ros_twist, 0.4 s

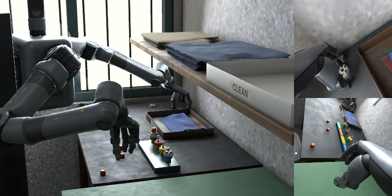R 137 -467 135, -1 -2 -100, 82 58 -2, 46, tips 16 16 124, 26 78 124, 6 78 124, -13 40 66. L 780 144 16, 0 1 -100, -98 19 0, 49, tips 17 -15 123, 27 -80 124, 6 -80 125, -13 -40 67. Base. Camera -443 -1588 633, 49 83 -26, 86 -51 -1

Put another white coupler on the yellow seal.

right_twist: {linear: {x: 0.000, y: 0.000, z: 0.000}, angular: {x: 0.00, y: 0.00, z: 0.00}}
right_gripper: {position: 0.045}
right_thumb: {thumb_x: 0.000, thumb_y: 0.000, thumb_z: 0.000}
right_index: {index_x: 0.000, index_y: 0.000, index_z: 0.000}
right_middle: {middle_x: 0.000, middle_y: 0.000, middle_z: 0.000}
right_ring: {ring_x: 0.000, ring_y: 0.000, ring_z: 0.000}
left_twist: {linear: {x: 0.000, y: 0.000, z: 0.000}, angular: {x: 0.00, y: 0.00, z: 0.00}}
left_gripper: {position: 0.038}
left_thumb: {thumb_x: 0.000, thumb_y: -0.007, thumb_z: 0.000}
left_index: {index_x: -0.001, index_y: 0.015, index_z: 0.000}
left_middle: {middle_x: 0.000, middle_y: 0.011, middle_z: 0.000}
left_ring: {ring_x: 0.000, ring_y: 0.000, ring_z: 0.000}
cmd_vel: {linear: {x: 0.000, y: 0.000}, angular: {z: 0.000}}
